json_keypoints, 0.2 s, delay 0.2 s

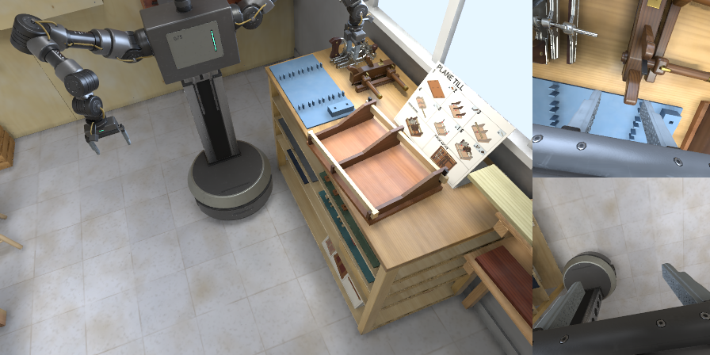R 420 -438 213, 0 0 -100, 0 -100 0, 110. L 254 681 178, 0 0 -100, 100 -1 0, 56. Base. Camera 1567 -121 1216, -60 14 -79, 34 94 -9
{"right": {"points": [419.8, -437.9, 333.2, 419.8, -372.9, 213.2, 419.8, -502.9, 213.2]}, "left": {"points": [254.3, 681.2, 297.5, 292.0, 680.7, 177.4, 216.1, 681.5, 177.6]}, "base": [0.0, 0.0, 0.000]}

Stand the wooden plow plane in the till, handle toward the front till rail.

{"right": {"points": [419.2, -437.1, 333.9, 419.1, -372.1, 213.9, 419.1, -502.1, 213.9]}, "left": {"points": [273.2, 752.0, 294.2, 311.8, 751.5, 174.4, 235.9, 752.5, 174.0]}, "base": [-0.1, 0.0, 0.000]}
